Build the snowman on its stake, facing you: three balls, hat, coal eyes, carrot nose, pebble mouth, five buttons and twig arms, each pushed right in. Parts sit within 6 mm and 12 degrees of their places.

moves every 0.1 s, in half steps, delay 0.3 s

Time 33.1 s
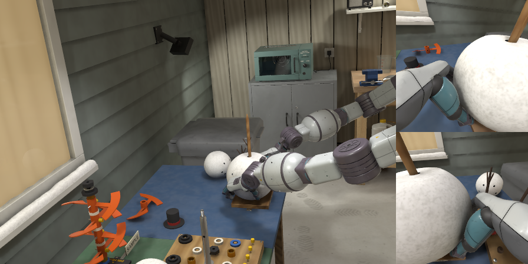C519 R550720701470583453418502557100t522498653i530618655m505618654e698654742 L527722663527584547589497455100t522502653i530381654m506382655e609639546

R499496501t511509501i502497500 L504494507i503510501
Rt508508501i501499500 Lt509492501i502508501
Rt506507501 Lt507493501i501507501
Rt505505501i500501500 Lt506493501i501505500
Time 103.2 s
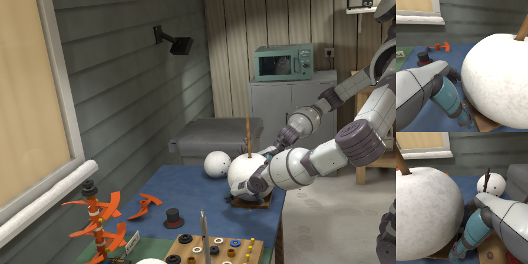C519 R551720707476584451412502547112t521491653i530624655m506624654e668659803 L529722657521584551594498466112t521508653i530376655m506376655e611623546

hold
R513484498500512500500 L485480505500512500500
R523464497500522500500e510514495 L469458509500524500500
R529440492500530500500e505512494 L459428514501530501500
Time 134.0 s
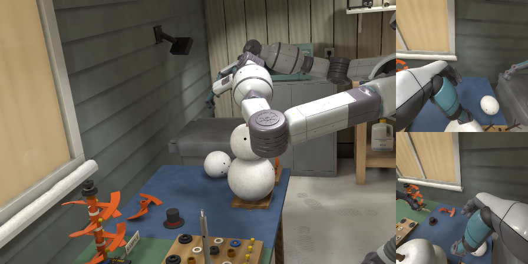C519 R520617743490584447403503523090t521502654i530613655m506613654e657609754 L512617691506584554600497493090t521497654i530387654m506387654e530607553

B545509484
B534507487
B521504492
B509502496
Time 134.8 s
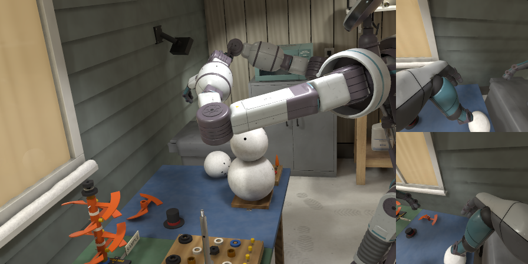C519 R504618775486584448405503531090t521502654i530613655m506613654e643609772 L492618725511584553599496485090t521497654i530387654m506387654e503607581

hold
hold
R500498500
hold
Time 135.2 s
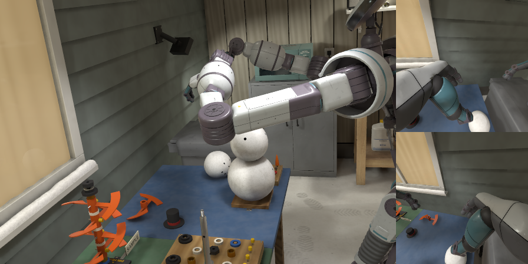C519 R505617774485584448405503531090t521502654i530613655m506613654e644609772 L493617723511584554599497485090t521497654i530387654m506387654e503607580

hold
R500506500t500499500 L499506501t500501499i500502500
R502536504500502500500t500502500i500496500m500496500 L495536509501506499500t500497499i500506500m500504500
R506570508501504499500t500506500i500493500m500493500 L491570516501514499500t500494500i500507500m500507500
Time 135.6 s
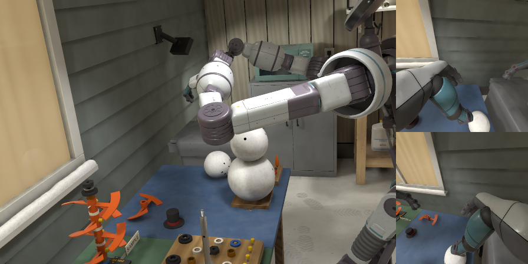C519 R505617774485584448405503531090t521502654i530613655m506613654e643609772 L492617724511584554599497485090t521497654i530387654m506387654e503607581

R510600512501506499500t500510500i500490500m500489500 L488600522503520497500t500493500i500507500m500510500
R510608512503506500500t500511500i500495500m500495500 L487608523504522498500t500493500i500507500m500505500e509536481
R513614512503506500500t500503500i500495500m500495500 L487614523506522497500t500495500m500505500e509536484
R514616511501508499500t500502500e532554498 L487616523507522498500t500495500e510538490
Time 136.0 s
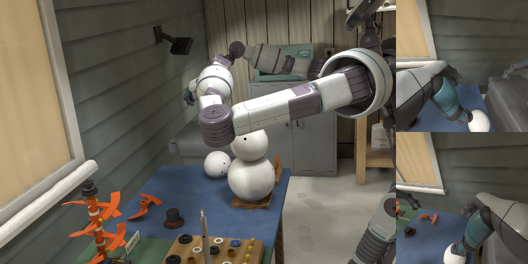C519 R506626775485585449406503533082t521505654i530608655m506608654e646616772 L491626725515583553598496479081t521493653i530393654m506392654e504612579

R513614512501508499500t500498500i500499500m500499500e530552495 L487616526507522498500i500502500m500502500e511540497
R512614511500508500500t500505500i500497500m500499500e525550491 L487616526504522498500t500492500i500505500m500503500
R512620511501506499500t500500499i500499500 L487620526504522498500t500500501i500500501m500500501
R513620512503506500500t500499500 L487620526506522497500t500501500m500501500
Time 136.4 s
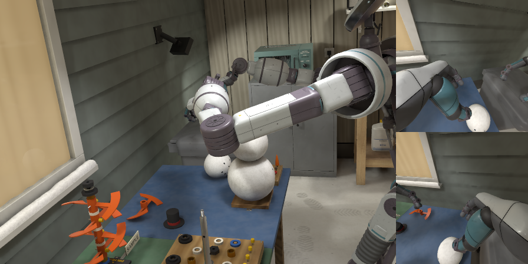C519 R508649778483585451407503538070t521512654i530602655m506602654e652627772 L489649730524582553593495464068t521487653i530399654m506398654e506619577

R512616511503506500500t500505500i500496500m500497500 L488620524506522497500t500502500i500497500
R513618510503508500500t500502500i500501500m500499500 L488618524504520498500e509540528
R510616507501506499500i500501500 L489618523504518498500e509538534
R507614504501506499500m500501500 L494614521504514498500m500499500e510538537
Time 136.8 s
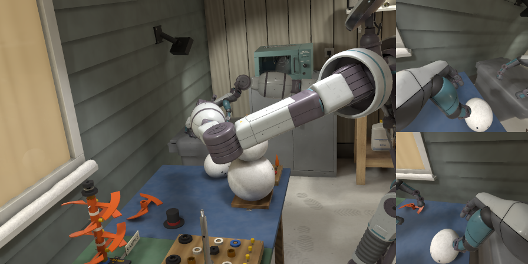C519 R510673780481586453409503541068t521512653i530601655m506602654e656638768 L487673735534580550586495449066t521485653i530399655m506399655e508628581

R504590501 L496594516503510500500
R501566499 L499568510
R501538499 L500538506501502501500
R500524497e500504497 L501526501
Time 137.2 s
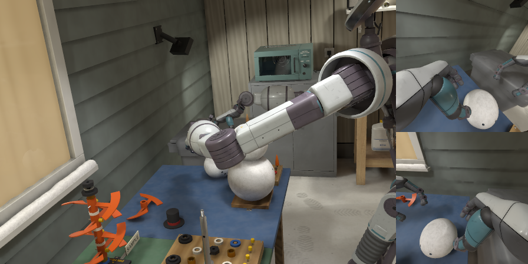C519 R512696782480586454411504545065t521515653i530601655m506601654e657647764 L486696740541578547579495439066t521485653i530399654m506399654e510635587

R501514499e501500501 L501516501
hold
hold
R500500500 L500500500
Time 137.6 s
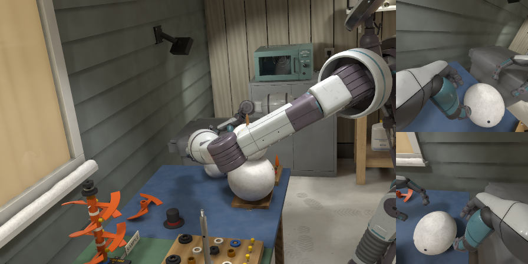C519 R512704781480586454411503546065t521515653i530601655m506601654e657649763 L486704741542578547578496438066t521485653i530399654m506399654e511638589

hold
hold
hold
R497532500501502501500 L501538499501502499500
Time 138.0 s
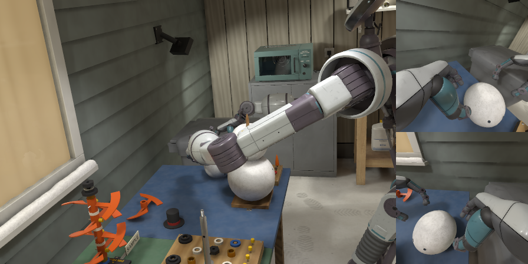C519 R512704781480587454411503546065t521515653i530601655m506601654e657649763 L486704741541578547578496438066t521485653i530399654m506399654e511638589

R496566499 L503578497
R494598489 L507608501e518540525
R490596485 L507600510e518538531
R489580479 L513582518
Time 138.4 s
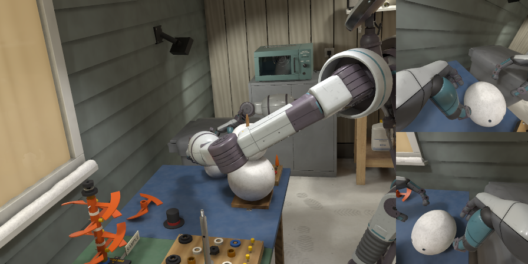C519 R512710781479587455411503546065t521515653i530601655m506601654e656652761 L487712740542578547578496437066t521485653i530399654m506399654e512641591

R494568475 L519568515
R492536479 L517536516
R492512485 L512510514
R495502487 L510504510
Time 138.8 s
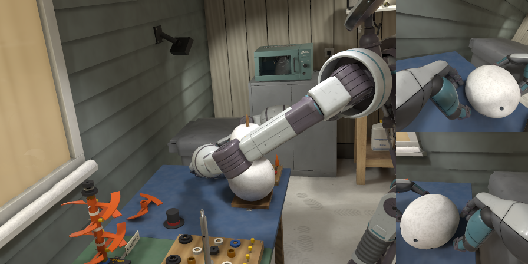C519 R510727777479586454411503546065t521515653i530601655m506601654e651658754 L489729743543577547577495437066t521485653i530399654m506398654e516648597

R497504486 L510504510
R494500486 L512504511
R495498487 L512502511
R497494492 L510498507
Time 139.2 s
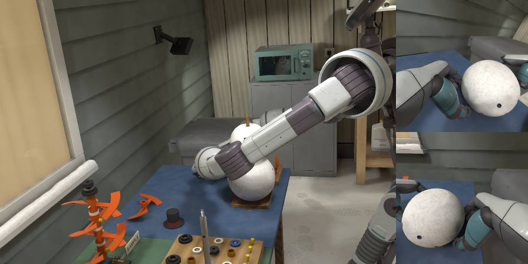C519 R509729774479587455411502546065t521515653i530601655m506601654e650659752 L491730745542577547578496437066t521485653i530399654m506399654e517650599

R498488496 L509492505t501500500
R497478497 L506482503
R497470497t503502500i500498500 L503470503i501501500m499500501
R497464497e505482515 L503462503t503499500i501502500
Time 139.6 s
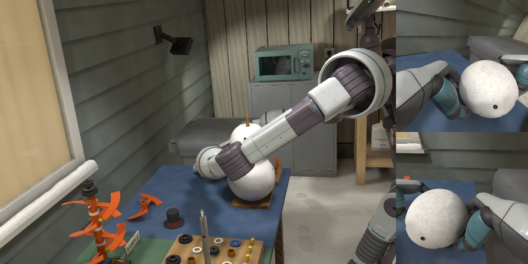C519 R508728773479587455412503547068t519513653i530602655m506601654e651659753 L492730746542578547578496437067t520486653i529398654m506399654e517650599

R498466496t505503501 L504466501t504498501
R498476496i500498500 L503476503i501503501
Rt506504501 Lt505498500m501500499
R497496497t505502500 Lt505497500
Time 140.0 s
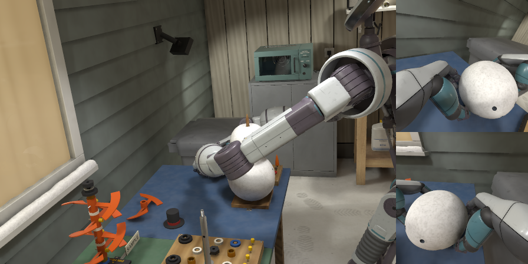C519 R508723773479587455412502547069t518512653i529602655m506601654e652657755 L492725746542578547578496437069t519487653i529397654m505398655e516649597

Rt503505500i501497500m500499500 Lt503497500m501502500
Rt503509500i500495500m500497500 Lt502494500i500504499m500503500
R491478497t503511500i500494500 L499478504t502491500i500506499m500504500
R483448500 L489446506e484472499
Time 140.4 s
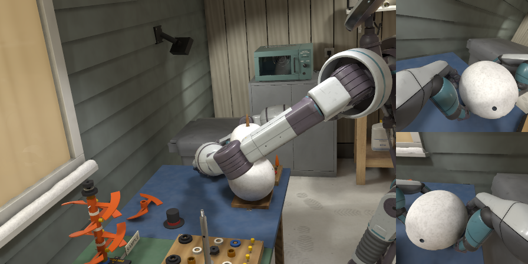C519 R508722773479587455411503546069t519512653i529602655m506601654e652656756 L492724746542578547578496437068t520487653i530398655m506399654e516648597

R472412504t504507500m500498500 L478412509t504495500i500504500m500501500
R466392504t504505500 L473390511t504498500i501502500m500499500
R470386502t504503500i501497500 L476386508t504499500i501501500m500498500
R476380499t504502500i501498500e487448526 L482378508t504500500e477450492
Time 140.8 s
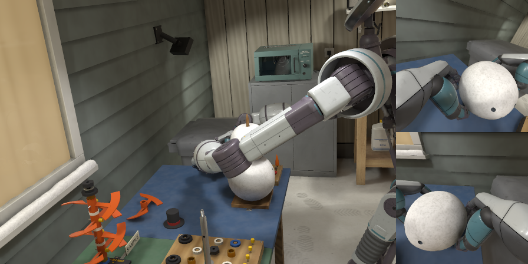C519 R506713774479587455411502546061t517517653i529600655m506598654e651653758 L489715747542578547578496437063t518484653i529399655m506402654e513644597

R484376499t504501500m500501500e494444530 L489376506t504500500i501501500e477446492
R491376497 L496374504t504500500m500499500e480448489
R497376497t504501500i500499500 L503374503i501500500e483452489
R498376496 L504374501t503500500e483454492
